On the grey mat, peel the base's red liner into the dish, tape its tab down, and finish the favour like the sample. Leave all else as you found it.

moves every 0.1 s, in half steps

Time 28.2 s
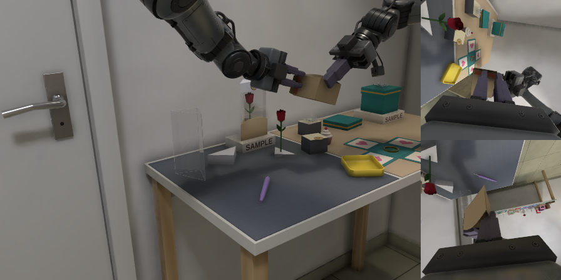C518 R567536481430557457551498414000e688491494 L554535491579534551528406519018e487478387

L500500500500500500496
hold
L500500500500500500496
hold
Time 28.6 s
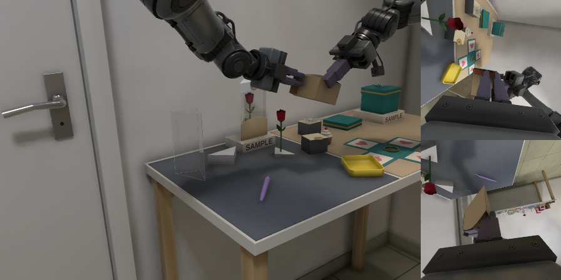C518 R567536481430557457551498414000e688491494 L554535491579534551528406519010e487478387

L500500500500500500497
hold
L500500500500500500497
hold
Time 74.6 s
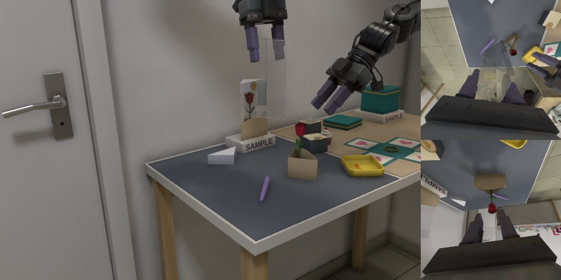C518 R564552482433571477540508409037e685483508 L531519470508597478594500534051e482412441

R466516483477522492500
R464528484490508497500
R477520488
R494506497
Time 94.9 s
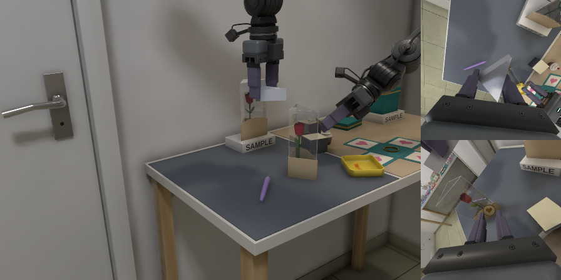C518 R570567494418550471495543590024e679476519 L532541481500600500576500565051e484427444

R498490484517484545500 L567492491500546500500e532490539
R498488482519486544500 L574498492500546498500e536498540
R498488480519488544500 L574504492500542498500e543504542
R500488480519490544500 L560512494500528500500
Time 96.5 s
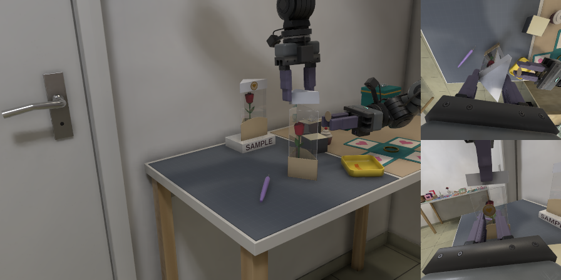C518 R570562486406500467467500594024e674490504 L551545480504599489594500534051e498430457

L500510502
L502512500
L502510496
L499504492
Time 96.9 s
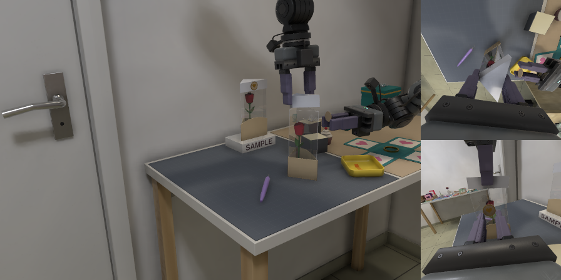C518 R570562485406500466466500594024e674490504 L551547480505599487594500533051e499432458

L497500492
L497500492
L499500494
hold
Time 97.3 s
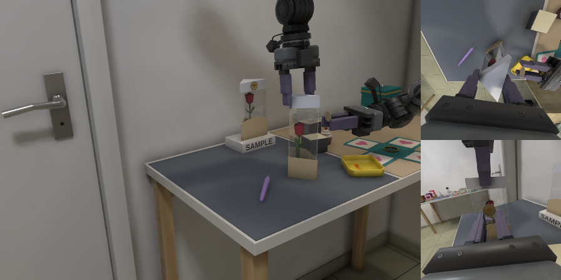C518 R570562485406500466466500594024e674490504 L551547478504599487594500534051e498432457

L500502500502500502500
L500504500506500501500
L502506498508502503500
L500508498508500503500
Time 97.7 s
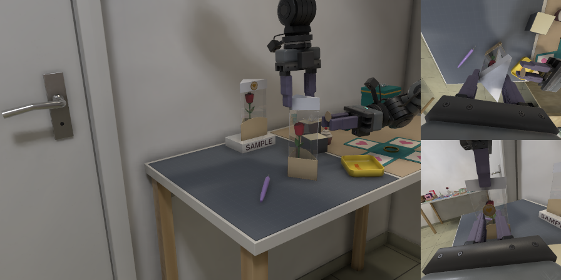C518 R570562485406500466466500594024e674490504 L551548478502600492594500533051e498432457

L502508500508500503500
L502508500506500501500
R502500500 L502510500506500501500
L502514500508500501500
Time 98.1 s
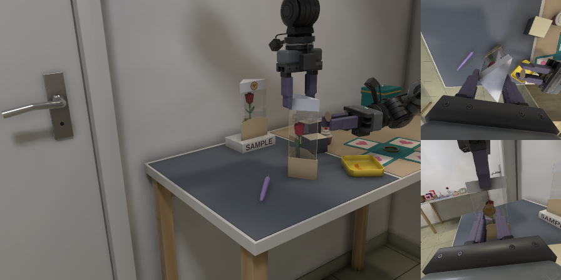C518 R570562486406500467467500594024e674490504 L551548478500600497594501534051e498432457

L502516498506500501500
L502518498504500500500
L502522498
L502524500502500498500
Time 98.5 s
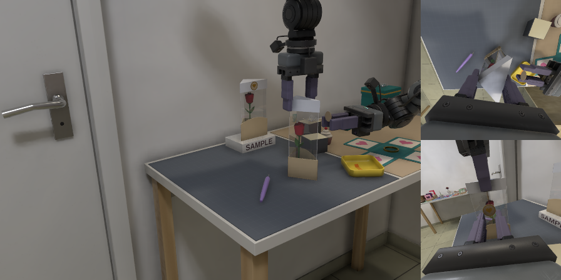C518 R570562486406500466466500594024e674490504 L551550478499600500594501534052e498434457

L502528500
L502532500502500500508e499530494
L500532500
L494502503
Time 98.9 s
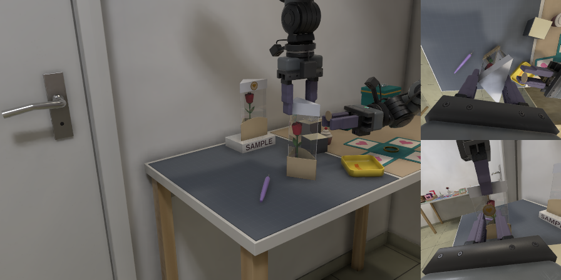C518 R570561486406500467467500594024e674490504 L551552478500600500594500533052e497436456

L500494500500500502508
R500502498
hold
hold
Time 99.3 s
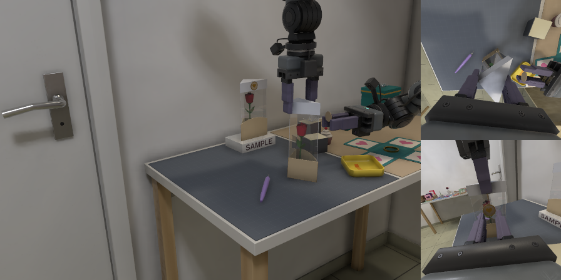C518 R570562486406500467467500594024e674490504 L551551478500600500594500533052e498435457

L500500498
L498500496
L497500494
L497500494500500500513
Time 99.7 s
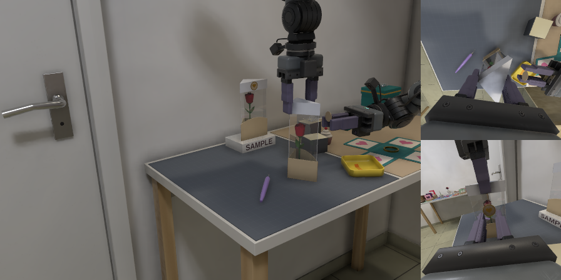C518 R570562486406500466466500594024e674490504 L551551477500600500594500533051e497435456

hold
hold
hold
hold
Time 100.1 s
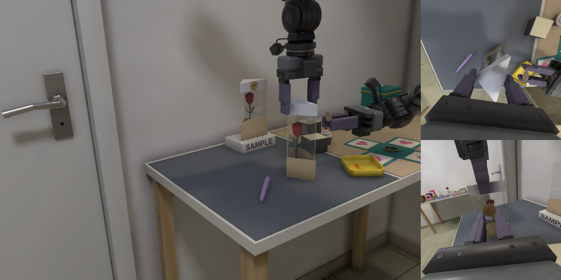C518 R570562486406500467467500594024e674490504 L551551477500600500594500533064e497435456

hold
hold
hold
hold
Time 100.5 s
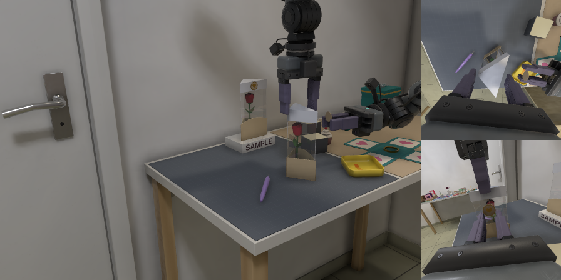C518 R570562486406500466467500594024e674490504 L551551477500600500594500533064e497435456

R492500497 L500500500500500500516
R485500492
R481500490
R481500490500502500500
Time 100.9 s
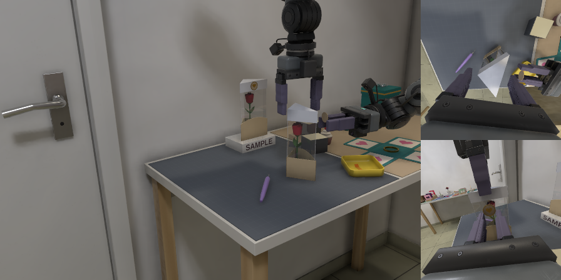C518 R567562484406500467467500594024e672491503 L551551477500600500594500533080e497435456

R481500492 L498504500500502500500
R481500490 L498506500
R481500492 L498508500498502500500
R483500492 L496506500
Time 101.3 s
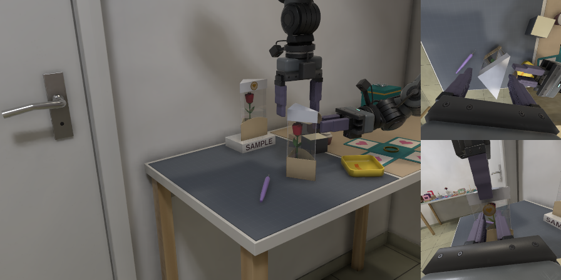C518 R563562482406500467467500594024e670492503 L550553477500600499595500532080e497436456

R489502495 L498504500
hold
R500500500
L500500500
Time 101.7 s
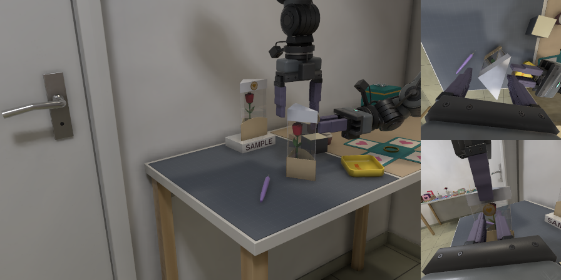C518 R562562482405500467467500595024e669492502 L550553477500600499595500532080e497436456

hold
R492500497500502500500
R481500496
R477500492
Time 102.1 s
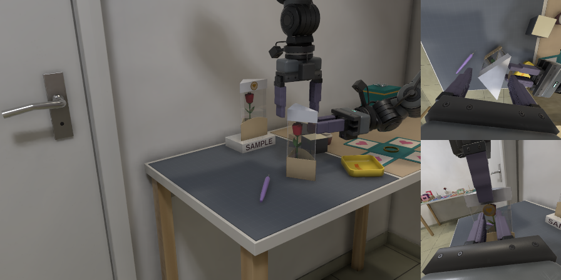C518 R559562481405500468468500595024e668493502 L550553477500600499595500532080e497436456

R479500494
R486496497
R492490499
R496486498
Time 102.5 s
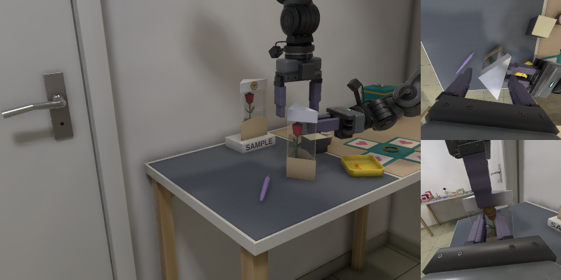C518 R557561480405500468468500595024e666493502 L550553477500600499595500532080e497436456

R498486498
R498488500
R498490500
R496492498
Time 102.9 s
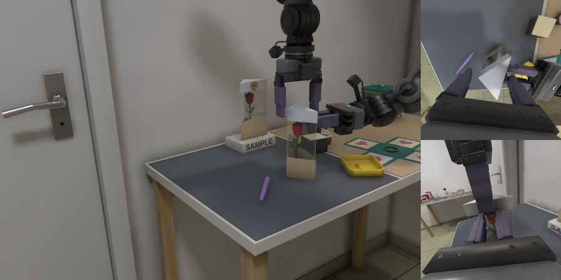C518 R556558480405500468468500595024e667492503 L550553477500600499595500532080e497436456

R496494498
R496496498
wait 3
L500500500500500500497
hold
hold
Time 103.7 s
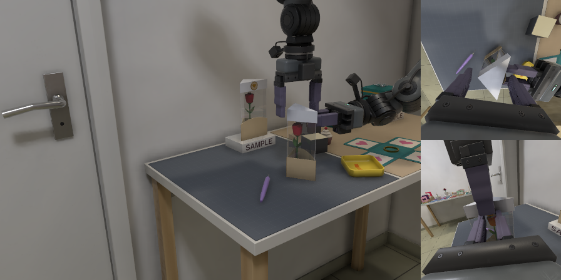C518 R555557480405500468468500595024e667492504 L550553477500600499595500532080e497436456

hold
hold
L500500500500500500497
hold
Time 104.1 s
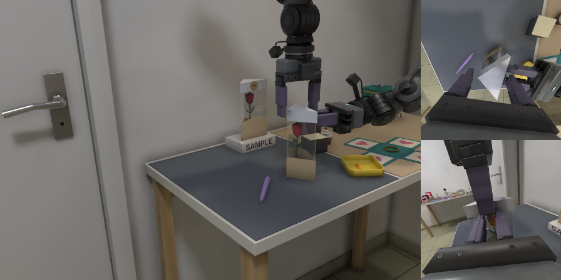C518 R555557480405500468468500595024e667492504 L550553477500600499595500532074e497436456

L500500500500500500497
hold
L500500500500500500497
hold
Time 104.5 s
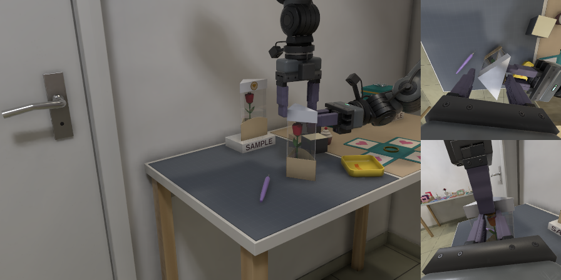C518 R555557480405500468468500595024e667492504 L550553477500600499595500532068e497436456

L500500500500500500497
hold
L500500500500500500497
hold
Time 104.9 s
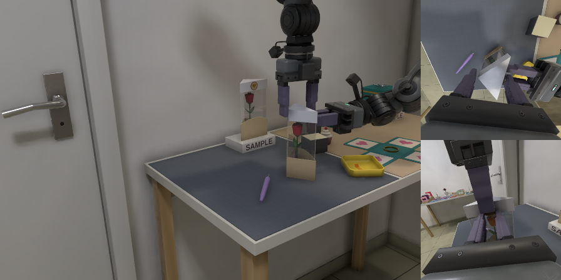C518 R555557480405500468468500595024e667492504 L550553477500600499595500532062e497436456

L500500500500500500497
hold
L500500500500500500497
hold
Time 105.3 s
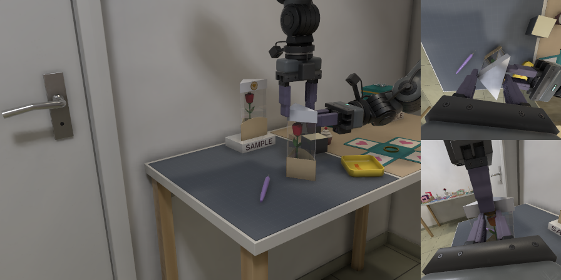C518 R555557480405500468468500595024e667492504 L550553477500600499595500532056e497436456

L500500500500500500497
hold
L500500500500500500497
hold
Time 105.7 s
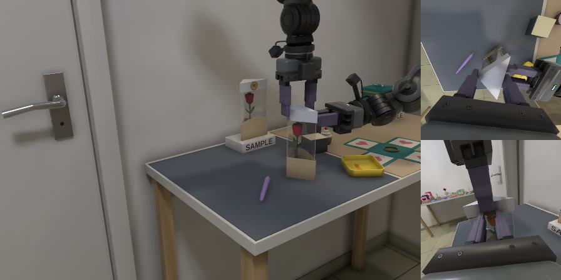C518 R555558480405500468468500595024e667492504 L550553477500600499595500532054e497436456

hold
hold
hold
hold
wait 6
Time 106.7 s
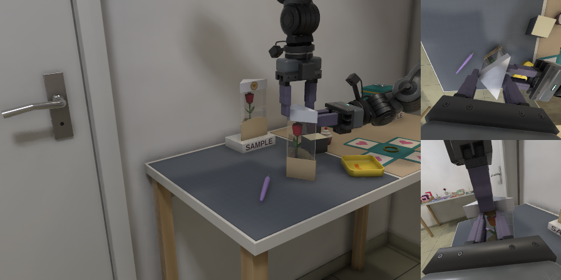C518 R555558480405500468468500595024e667492504 L550553477500600499595500532054e497436456

hold
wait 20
R500500500500500500510
R500500500500500500508
hold
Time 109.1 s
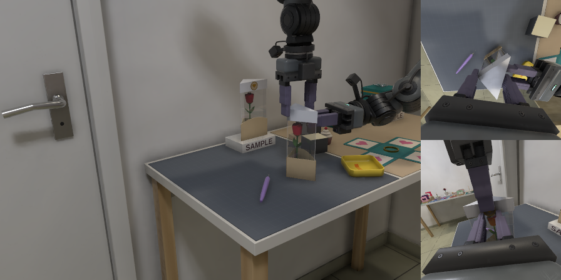C518 R555558480405500468468500595024e667492504 L550553477500600499595500532054e497436456

hold
hold
L500502500500500500497
R506500501
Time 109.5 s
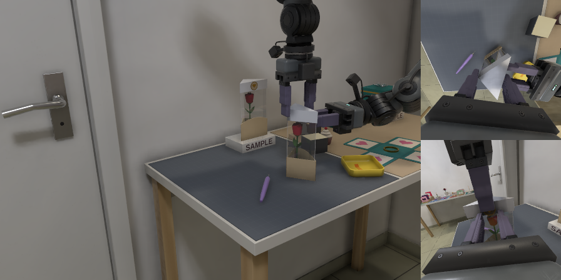C518 R556557480405500468468500595032e667492504 L550553477500600499595500532053e497436456

R521498506
R537500512502500496500
R550502519505500487500
R553502523508500477500
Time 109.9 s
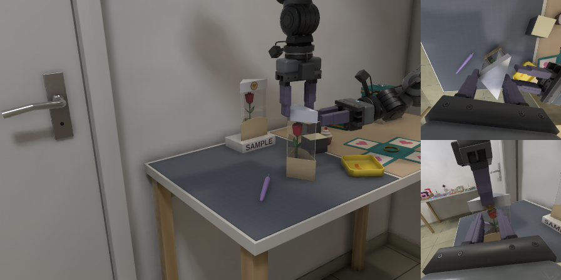C518 R564558483405507468468500595032e673488507 L550553477500600500595500532053e497436456

R549504523512500463500
R544502520514500458500 L500500500500500500520
R540500518512500465500
R530500513509500475500
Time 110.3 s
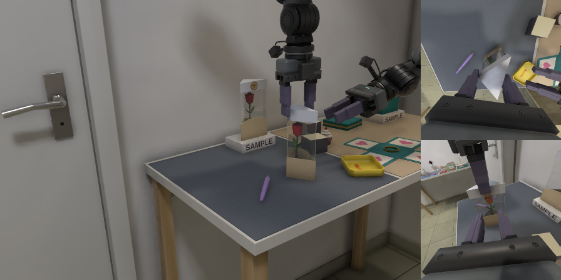C518 R573558487411535471469500595032e683475517 L550553477500600500595500532052e497436456

R513498507505500487500
hold
hold
hold
L500500500
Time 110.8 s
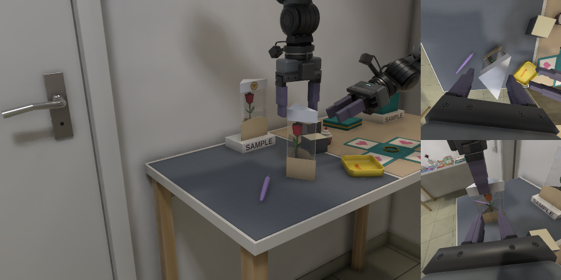C518 R574558487412538471469500595032e684473519 L550553477500600500595500532073e497436456

L500492500
L500476500
L498460500504500502500
L492450501513500509500
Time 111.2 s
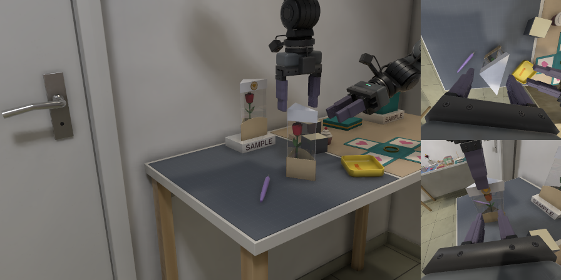C518 R574558487412538471469500595032e684473519 L550548477500600501595500532073e496433455

L488448501522500516500
R502500500 L484454502533500523500
L480462498535500525500e520476520
L479466496530500521500e524480522
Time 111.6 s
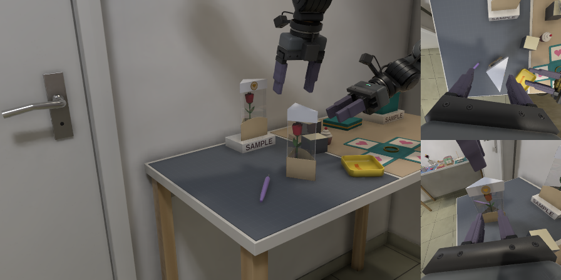C518 R574558487412538471469500595032e684473519 L546538477485596522594507533073e497426458

L484474498522500514500
L492488499
L498498498502500502500
hold
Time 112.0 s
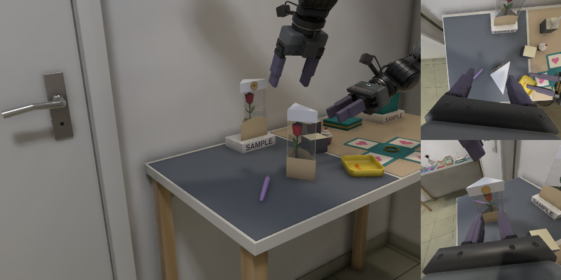C518 R574558487412538471469500595032e684473519 L544534477479592532594509534073e499424459

hold
hold
hold
hold
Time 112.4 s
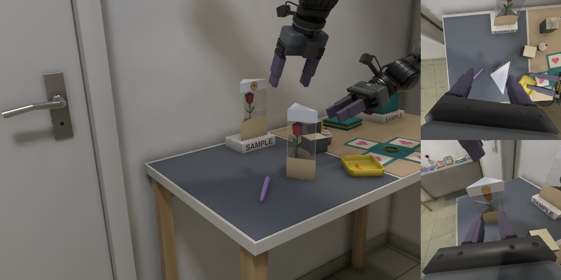C518 R574558487412538471469500595032e684473519 L544534477479592532594510534073e499425459

hold
hold
hold
hold
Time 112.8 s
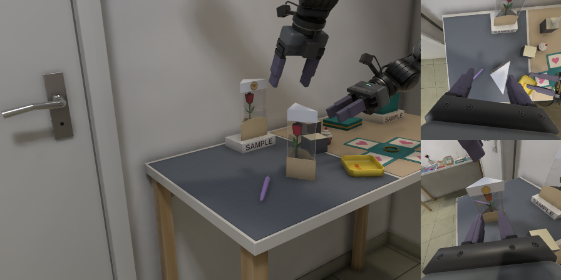C518 R574558487412538471469500595032e684473519 L544534477479592532594510534073e499425459

done
